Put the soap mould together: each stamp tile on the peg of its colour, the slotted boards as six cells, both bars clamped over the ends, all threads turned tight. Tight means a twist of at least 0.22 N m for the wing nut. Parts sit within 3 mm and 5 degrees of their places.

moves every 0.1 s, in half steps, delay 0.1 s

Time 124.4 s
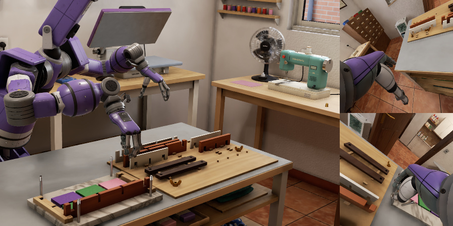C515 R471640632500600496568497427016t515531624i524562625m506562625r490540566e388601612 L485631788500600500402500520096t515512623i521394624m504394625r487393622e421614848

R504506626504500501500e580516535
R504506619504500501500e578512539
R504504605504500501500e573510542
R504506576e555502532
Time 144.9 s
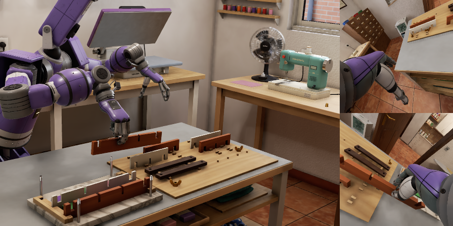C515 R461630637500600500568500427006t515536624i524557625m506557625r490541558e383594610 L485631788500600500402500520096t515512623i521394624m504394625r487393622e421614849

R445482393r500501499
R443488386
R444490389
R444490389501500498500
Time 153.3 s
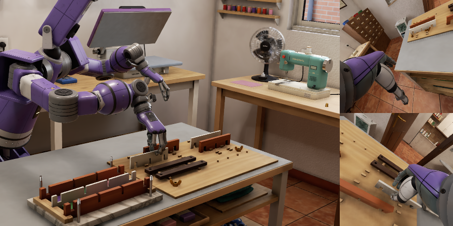C515 R492647657500600500566500425022t515528625i524566626m506565625r490540566e417601627 L485631788500600500402500520096t515512623i521394624m504394625r487393622e421614849

R500512500
hold
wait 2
Rt500506500i500493500m500495500
hold
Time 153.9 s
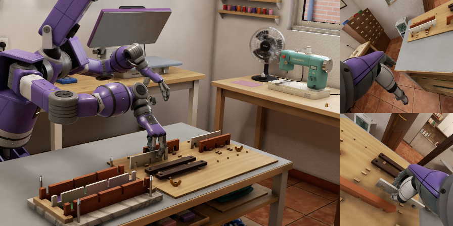C515 R492650657500600500566500425022t515528625i524566626m506565625r490540566e417603627 L485631788500600500402500520096t515512623i521394624m504394625r487393622e421614849

Rt500506500i499493500m500495500
Rt500505500i499493500m500495500
Rt500505500i500493500m500495500
Rt500505500i500493499m500495500
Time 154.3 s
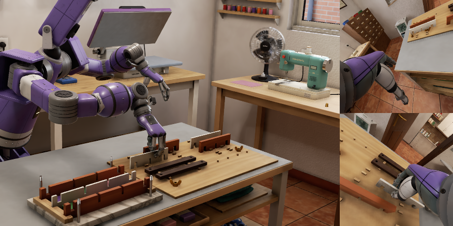C515 R492650657500600500566500425008t515535625i524557626m506559626r490540566e417603627 L485631788500600500402500520096t515512623i521394624m504394625r487393622e421614849

Rt500501500i500497499m500494500
Rt500503499i499496499m500499500
Rt501508497i499495498m500498498
Rt501513496i498493498m500497498r500500497
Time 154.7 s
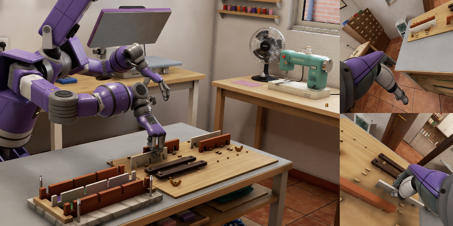C515 R492649657500600500566500425004t515535625i524553626m506554626r490540566e417603627 L485631788500600500402500520096t515512623i521394624m504394625r487393622e421614849

Rt501515495i498492497m500495497
Rr500500497
R500492500t502513496m499494497r500500497
R500476500
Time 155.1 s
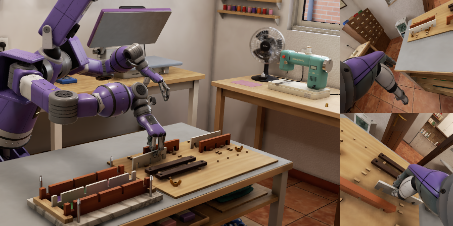C515 R492650657500600500566500425001t514537625i524552626m507555625r490540563e417603627 L485631788500600500402500520096t515512623i521394624m504394625r487393622e421614849

R499454498500498500500r500500497
R494434490500492500500e491466489
R483432470500480500500r500501497e466466472
R470442446500464500500e433472452
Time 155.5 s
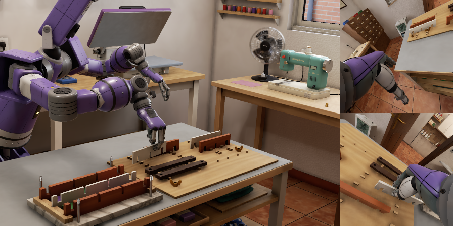C515 R491641656500600500568500427002t514537625i524552626m506555625r490540559e416599626 L485631788500600500402500520096t515512623i521394624m504394625r487393622e420614849

R457460425498450501500e403480439
R451472416498444501500r500501499
R449480409498440501500
R447482406500438500500
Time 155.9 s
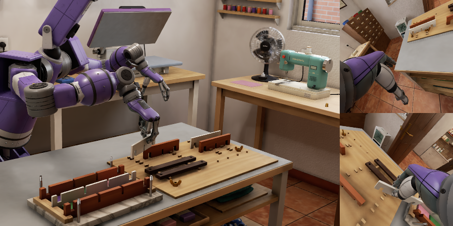C515 R484632643499600498587500451002t514537625i524552626m506555625r490541557e399594615 L485631788500600500402500520096t515512623i521394624m504394625r487393622e420614849

R447482406500436500500t503513496r500501499
R447482406498438501500
R449482409498438501500
R449484409498438499500
